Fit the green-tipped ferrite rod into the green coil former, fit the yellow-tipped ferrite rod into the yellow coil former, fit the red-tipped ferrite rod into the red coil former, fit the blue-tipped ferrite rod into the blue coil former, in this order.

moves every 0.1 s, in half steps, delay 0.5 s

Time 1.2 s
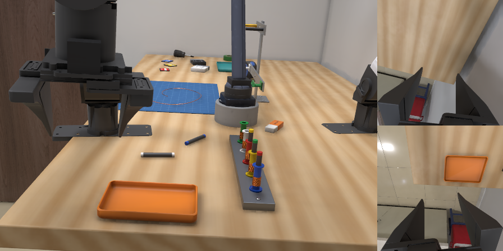C519 R472541357501600500599499514075 L618542379499600499599501516075

hold
R503494503500494500500
R510486506500486500490
R532486517497470500500
R562494532497450500490
R590502552497432500500
R609510560499418502490
R617512564496412502500
R620512564496408502491
R621510565496406502500
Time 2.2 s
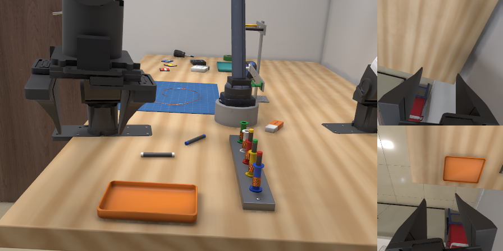C519 R475540358501600499598499521057 L618542379499600499599501516075

R621508565496406502492
R618504565496410502500
R610504563497416503496
R595502555497426503500
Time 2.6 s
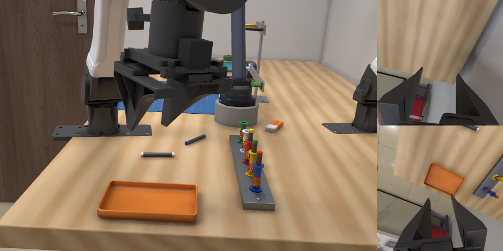C519 R492542368501600500583499556038 L618542379499600499599501516075

R579502547499438504500
R555506534499452504500
R536512520499468504500
R518514510
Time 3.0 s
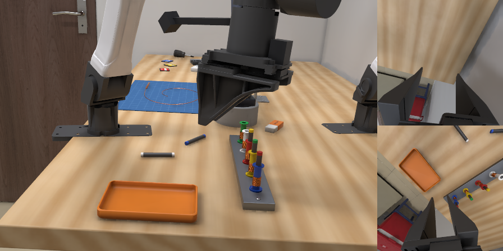C519 R512543379501600500549499587026 L618542379499600499599501516075

R507512501499490502500
hold
hold
R504504495
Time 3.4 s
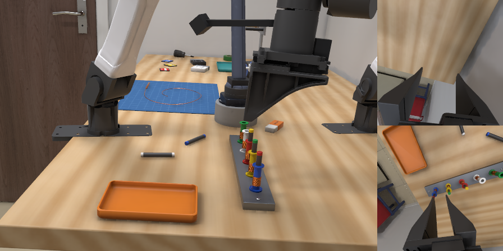C519 R525543387501600500521500598026 L618542379499600499599501516075

R513510500501502493500
R522520506505504485500
R524538512507508482500
R522552517509508481500
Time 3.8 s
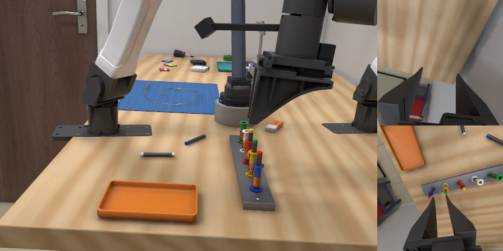C519 R526545388500600500516500599026 L618542379499600499599501516075

R519554514
R516552509505506488500
R516538503
R513526500
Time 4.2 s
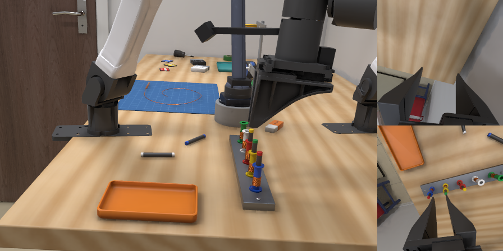C519 R527547389502600502517498599026 L618542379499600499599501516075

hold
R508508499
hold
R506500500500502497475
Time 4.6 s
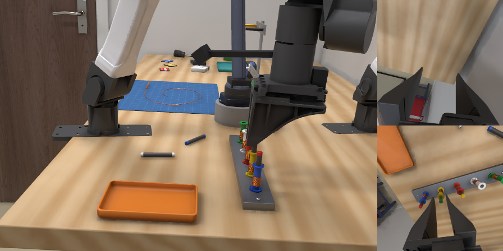C519 R527555391506600505519494598026 L618542379499600499599501516075

hold
hold
R503500500501502498500
hold
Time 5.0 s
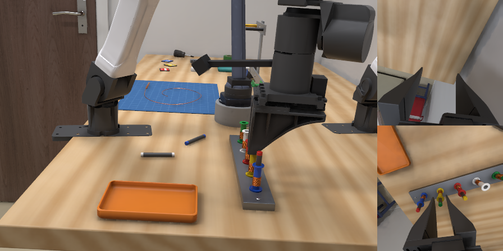C519 R528557391507600505519494598026 L618542379499600499599501516075

hold
R493486508503502503500
R483472514506502505500
R481448516506502508500
R484428515
R492414522505504504500
R497412534504506501500
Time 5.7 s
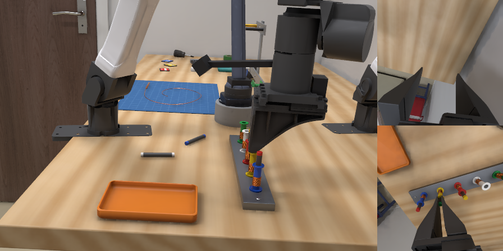C519 R528557391508600505519494598007 L618542379499600499599501516075

R499430568503508500500
R500452603504508501500
R498474633
R495490644507508504500
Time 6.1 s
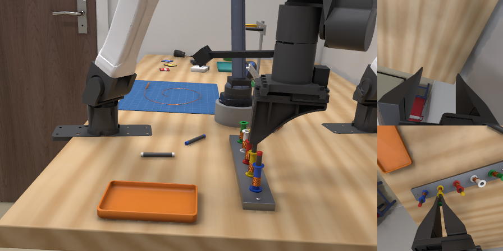C519 R528552391507600505519493598007 L618542379499600499599501516075

R498496641506506502500
R502500629
R505510605503506500500
R503522579503506500500
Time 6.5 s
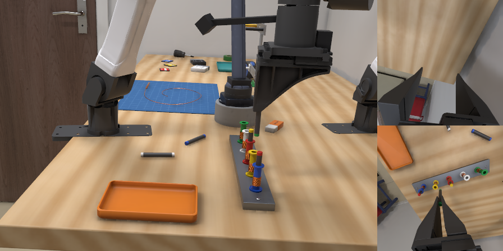C519 R529541398509599505519494598007 L618542379499600499599501516075

R501528551503506500500
R502526528
R504516514
hold
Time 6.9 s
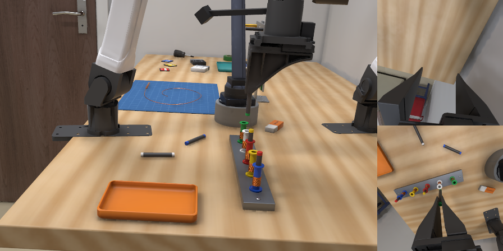C519 R529540419506600507517492598007 L618542379499600499599501516075

hold
R506500502
R506500502
R508504497500494497500
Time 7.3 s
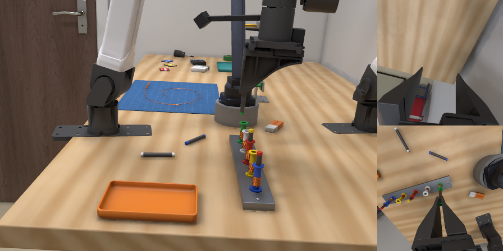C519 R528543429504600509518491598007 L618542379499600499599501516075

R509508492498488499500
R511512491500486500500
R509514492499488502500
R507512495500492503500
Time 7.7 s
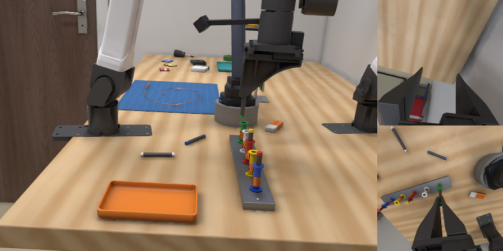C519 R528544429505600508519491598007 L618542379499600499599501516075

R504510498500494503500
R503512497500496503500
R501512498500496503500
R501510498500498503500
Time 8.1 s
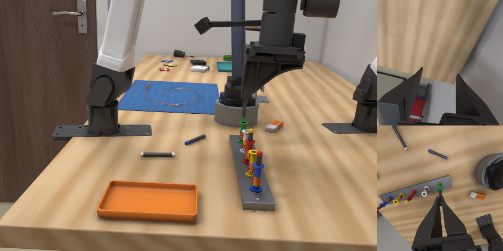C519 R529545429505600508516491598007 L618542379499600499599501516075

hold
hold
hold
R504508493498500493500
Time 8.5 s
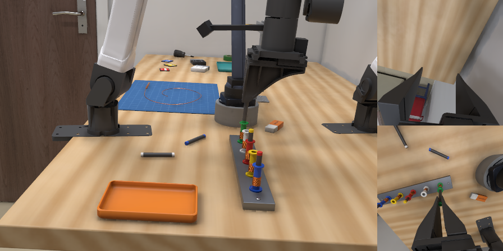C519 R529547428502600509514491599007 L618542379499600499599501516075

R506514490496502486500
R508524488496504486500
R511530491
R509538492497500495500
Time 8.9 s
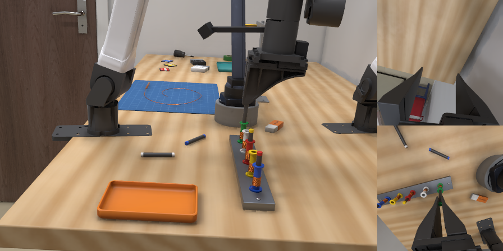C519 R529548428502600509514491599007 L618542379499600499599501516075

R505540497
R504538498497498497500
R502532501496496499517
hold
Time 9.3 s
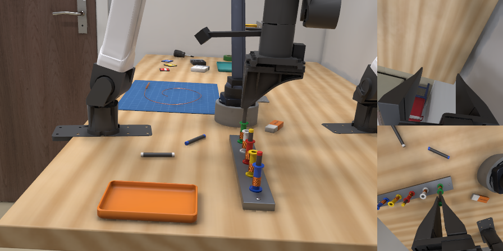C519 R529550428505599509515490598007 L618542379499600499599501516075

R503512497
hold
hold
hold
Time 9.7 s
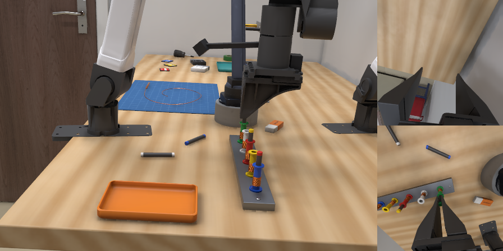C519 R529555428506599509515490598007 L618542379499600499599501516075

hold
R490490502499498504500
R482474503501498508500
R488452490500496506500
R495436469499496502500
R500444436498498499500
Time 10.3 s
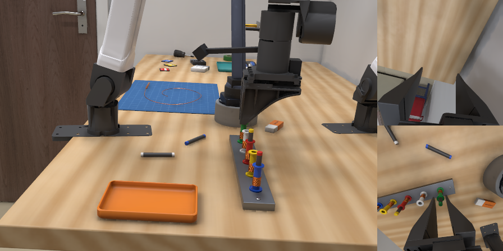C519 R529557429506599508514491599024 L618542379499600499599501516075

R497462405497500500500
R493482391499502502500
R494496394499502502500
R498502408498502499500
R502510428497500497500
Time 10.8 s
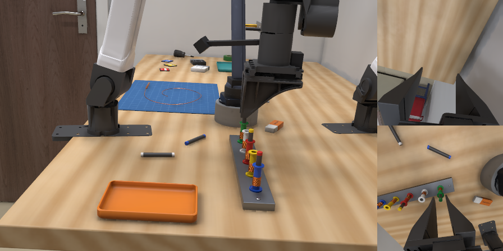C519 R530551426507599508514491599024 L618542379499600499599501516075

R502516452
R501518474500496500500
hold
R502510494
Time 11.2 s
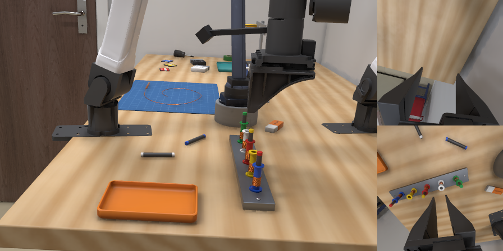C519 R530547413508599506518492598024 L618542379499600499599501516075

hold
hold
R504516498498500499500
R504526498
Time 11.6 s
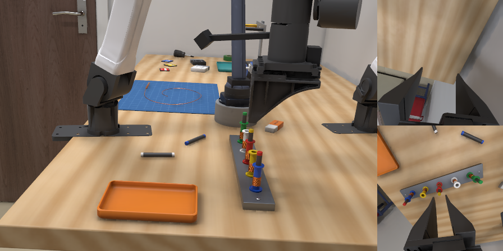C519 R529549404509599506520493598024 L618542379499600499599501516075

R504536498
R505540497
R505536497500500500500
R505528497
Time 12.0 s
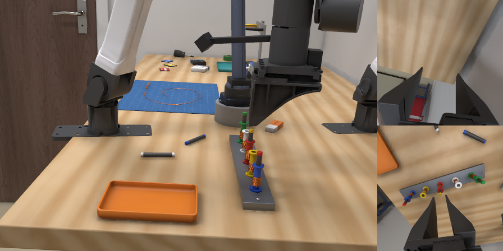C519 R529550403509599506519493598024 L618542379499600499599501516075

R505518497
hold
R503506497
R503504497498500499476
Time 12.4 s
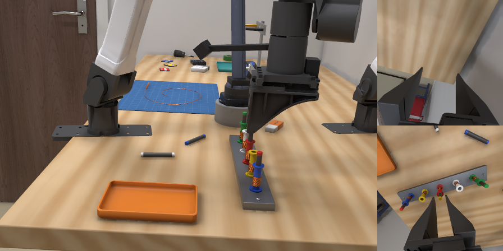C519 R529554403508600506519493598024 L618542379499600499599501516075

hold
hold
hold
hold
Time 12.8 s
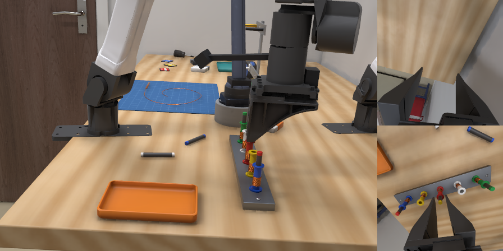C519 R529557403507600506519492598024 L618542379499600499599501516075

hold
R492490503502500504500
R485472508503500508500
R485448508503498508500
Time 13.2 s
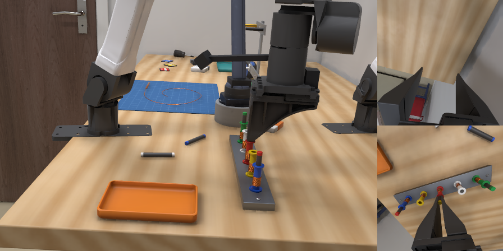C519 R529557403508600506519493598007 L618542379499600499599501516075

R487430502503498505500
R491430479502496504500
R492436454499496502500
R494456434497496500500
R493476425496498499500
R490496441
R491506461499498502500
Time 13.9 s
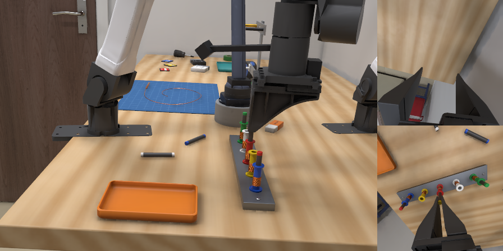C519 R529552403507600506519492598007 L618542379499600499599501516075

R494510479
hold
hold
hold
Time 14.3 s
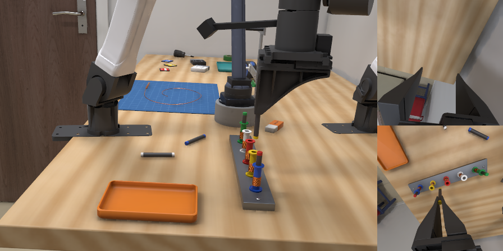C519 R530543395509599505520493598007 L618542379499600499599501516075

R500510497
R501518496499496502500
R501522496
R502522494499496502500
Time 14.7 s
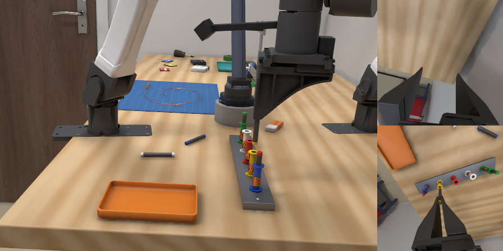C519 R529544391509599505520493598007 L618542379499600499599501516075

R502518494500498503500
R502516494
R502516494500498503500
R501516496502498504500
R501516496
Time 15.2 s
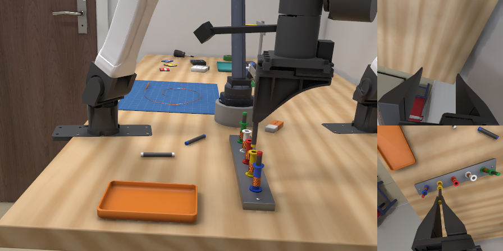C519 R529545391508599506520493598007 L618542379499600499599501516075

hold
hold
R500502497497500497500
R500490497495502496500
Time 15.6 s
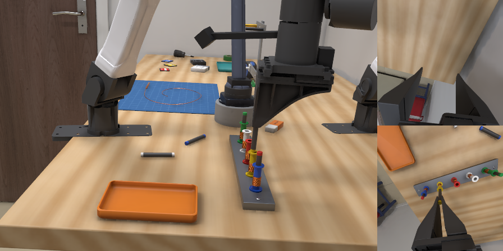C519 R529547391507600506519492598007 L618542379499600499599501516075

hold
R501496498495502496500
R501500498
R501504498
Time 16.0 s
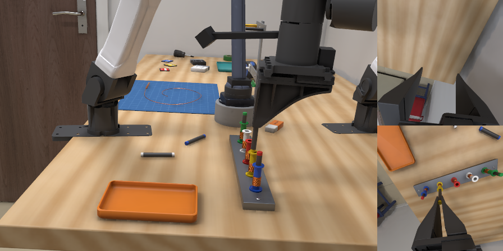C519 R529547391507600507520492598007 L618542379499600499599501516075

R503506497
R504508495
R503512497
R503514497
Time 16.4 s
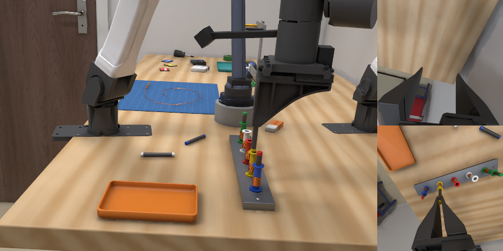C519 R529547391508599506520493598007 L618542379499600499599501516075

R503516497
hold
hold
R501500496502502501500
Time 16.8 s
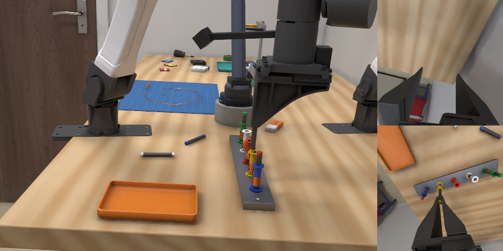C519 R528547391509599505519493598007 L618542379499600499599501516075

R500490497502504504500
R503492497502504501500
R504496498
R500504500
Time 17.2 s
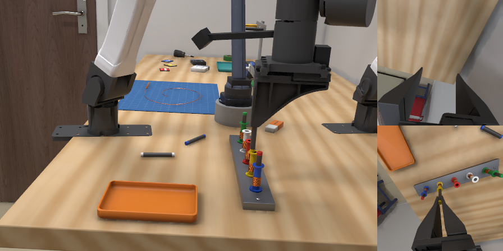C519 R528547391509599505520494598007 L618542379499600499599501516075

R500508500
R501508498500502500500
R501510498
R500512500
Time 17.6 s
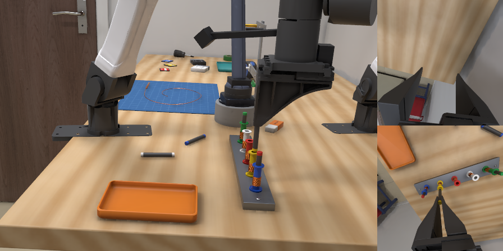C519 R529546390509599504520494598007 L618542379499600499599501516075

R500514500500502500500
hold
hold
hold
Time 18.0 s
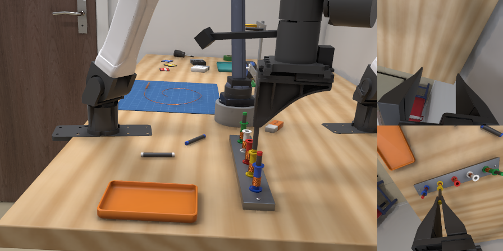C519 R529547391509599505520493598007 L618542379499600499599501516075

hold
R500508497498502499500
R498516496496500499500
R498524496
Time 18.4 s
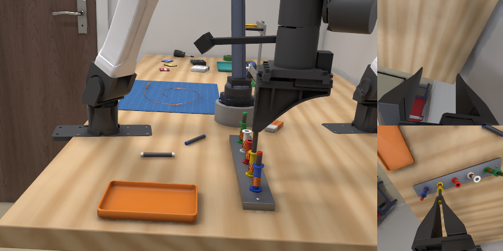C519 R529549391509599505520493598007 L618542379499600499599501516075

R497530495
R497534495497500500500
R495536496499500502500
R497530497
R500524497500498503517
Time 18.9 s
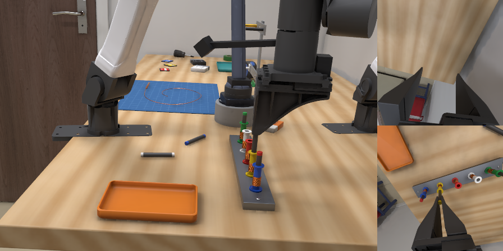C519 R529550391509599505520493598007 L618542379499600499599501516075

hold
R498510499
hold
hold
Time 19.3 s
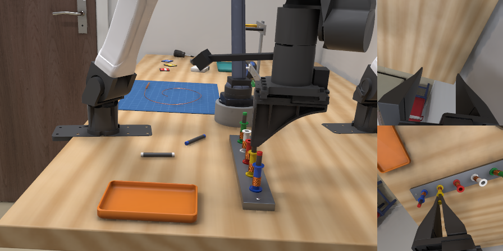C519 R529556391509599505520494598007 L618542379499600499599501516075

hold
R492492503502496504500
R485480505502492507500
R485464495500486506500
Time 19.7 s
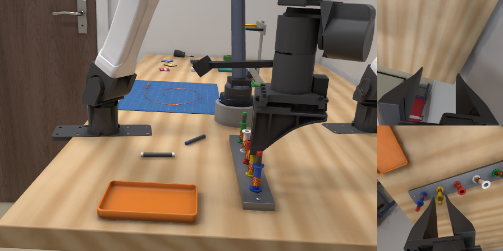C519 R529557391509599505520493598024 L618542379499600499599501516075

R489454480500476503500
R492458464499468502500
R490472454497462500500
R488486453497458503500
R488494453497460503500
R494496455496464502500
R496498459497470500500
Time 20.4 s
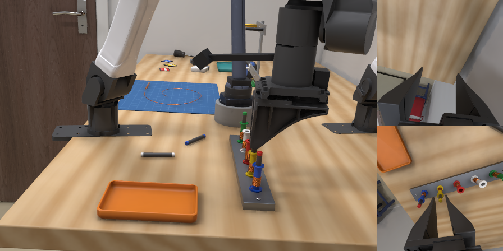C519 R528554390508600505517493598024 L618542379499600499599501516075

R498506469497478500500
R498510477
R500512487
hold
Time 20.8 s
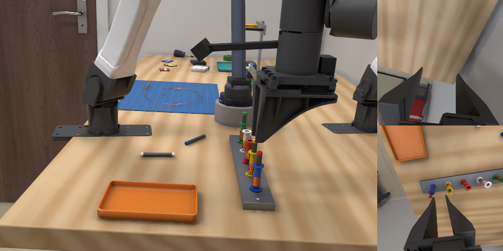C519 R528550383508600505501495600024 L618542379499600499599501516075

hold
hold
R505510494497498497500
R510520495495498496500
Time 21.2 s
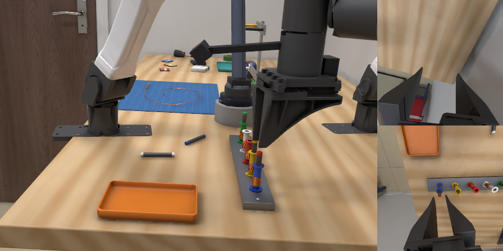C519 R528550378508600505490496599024 L618542379499600499599501516075

R508530497
R505532497496498499500
R505526497
R505520494
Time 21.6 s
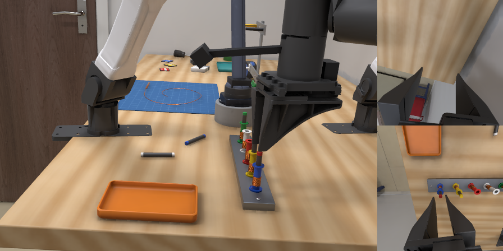C519 R528551378508600505489496599024 L618542379499600499599501516075

hold
hold
R502502494
R501500496497498500476
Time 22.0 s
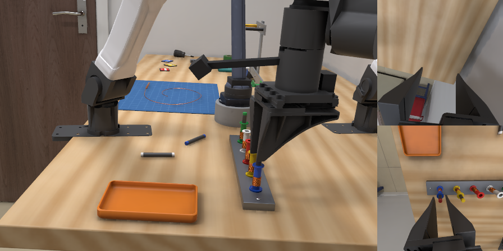C519 R528555379508600505489496599024 L618542379499600499599501516075

hold
hold
hold
hold
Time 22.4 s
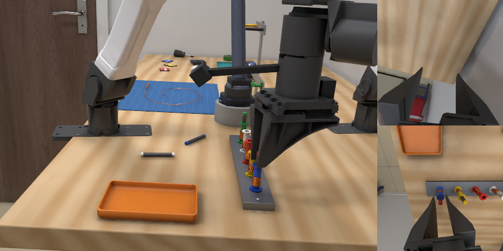C519 R528557379508600504488497599024 L618542379499600499599501516075

hold
R501500496
hold
hold
R493488502502498504500
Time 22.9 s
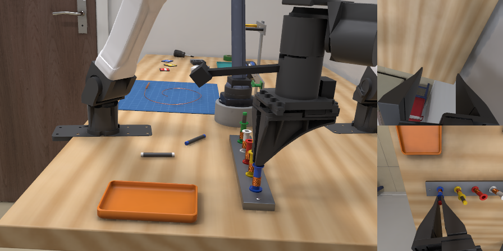C519 R528557379508600504488496599007 L618542379499600499599501516075

R485472508505498507500
R485450508
R485434508505500507500
R494422513502502504500
R502420523499506502500
R505436555500506500500
R504456590500506500500
R498474612502504501500
